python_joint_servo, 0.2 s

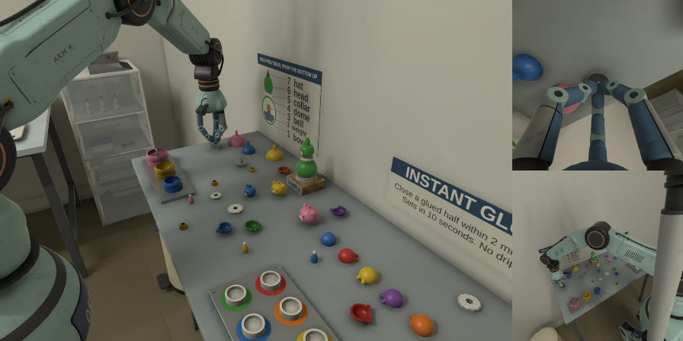R joints -42 52 63 -8 58 -70, 457 430 838, 0 -1 -100, -42 91 0, 1, tips 0 -9 146, 7 4 146, -7 5 146. Torso joints 239. Base. Camera 145 -501 1239, 38 79 -47, 89 -45 -4
arm.servo_j([-0.729, 0.909, 1.101, -0.132, 1.019, -1.214])
arm.gripper.move(0.001)
arm.move_thumb(0.000, -0.009, 0.146)
arm.move_index(0.007, 0.004, 0.146)
arm.move_middle(-0.007, 0.005, 0.146)
torso.move(0.239)
base.move(0.000, 0.000, 0.000)

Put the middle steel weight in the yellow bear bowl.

arm.servo_j([-0.732, 0.882, 1.113, -0.131, 1.034, -1.213])
arm.gripper.move(0.000)
arm.move_thumb(0.000, 0.000, 0.142)
arm.move_index(-0.005, -0.003, 0.139)
arm.move_middle(0.004, -0.002, 0.139)
